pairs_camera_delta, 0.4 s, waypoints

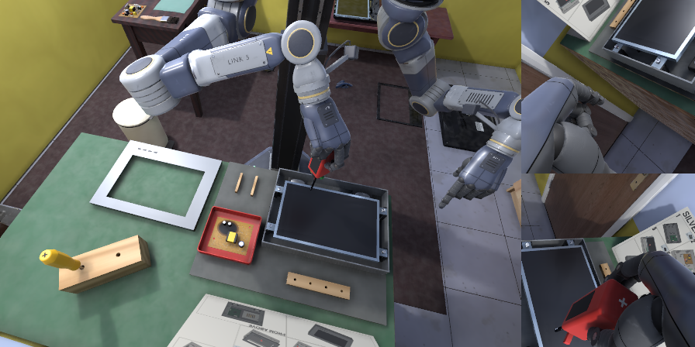R 143 -43 577, 1 51 86, 50 74 -45, 35, tips 16 20 124, 23 71 125, 6 71 125, -10 43 55, -22 42 51. L 499 40 683, -1 51 86, 62 -67 41, 72, tips 15 13 123, 15 -106 124, 6 -44 75, -10 -40 66, -21 -39 60. Base. Camera 1576, 1 -52 -86

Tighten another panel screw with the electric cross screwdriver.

R: position x=+95 y=+19 z=-13 rotation rx=-0.2 ry=+3.2 rz=+5.2 grip=-15 thumb thumb_x=+1 thumb_y=+40 thumb_z=-16 index index_x=-2 index_y=-21 index_z=-6 middle middle_x=-1 middle_y=-21 middle_z=-9 ring ring_x=+0 ring_y=+0 ring_z=+0 little little_x=+0 little_y=+0 little_z=+0 | L: position x=+0 y=-1 z=-1 rotation rx=-0.1 ry=+0.0 rz=+0.0 grip=-1 thumb thumb_x=+0 thumb_y=+0 thumb_z=+0 index index_x=+0 index_y=+0 index_z=+0 middle middle_x=-1 middle_y=+0 middle_z=+0 ring ring_x=+0 ring_y=+0 ring_z=-1 little little_x=+1 little_y=+0 little_z=+0 | base forward=+0 left=+0 turn_left=+0.0
